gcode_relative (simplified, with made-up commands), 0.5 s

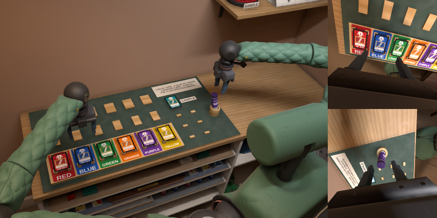R 632 -363 181, 0 0 -100, -98 22 0, 50. L 719 302 171, 0 0 -100, -22 -97 0, 80. Base. Camera -132 600 1163, 55 -46 -69, -58 -81 7

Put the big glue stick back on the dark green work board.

M2
